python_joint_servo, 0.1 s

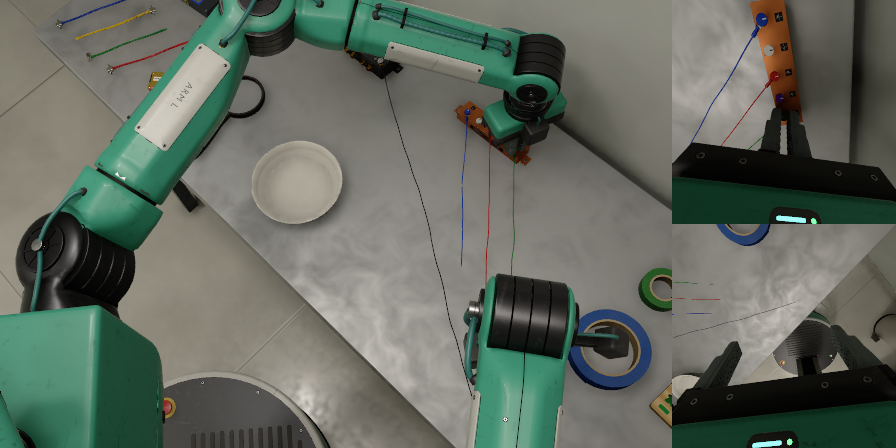R joints 107 6 -87 79 -74 98 -106, 573 79 226, 0 0 -100, 0 -100 0, 110. L joints 106 51 -118 73 104 -78 126, 682 460 37, 0 0 -100, 95 31 0, 8. Torso joints 549. Camera 455 -78 1062, -6 39 -92, 99 -8 -10
right.servo_j([1.874, 0.101, -1.515, 1.373, -1.291, 1.711, -1.842])
right.gripper.move(0.110)
left.servo_j([1.845, 0.895, -2.064, 1.277, 1.816, -1.357, 2.203])
left.gripper.move(0.008)
torso.move(0.549)

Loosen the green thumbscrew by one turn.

right.servo_j([1.874, 0.102, -1.515, 1.374, -1.292, 1.710, -1.842])
left.servo_j([1.865, 0.887, -2.099, 1.277, 1.838, -1.343, 2.627])
left.gripper.move(0.000)
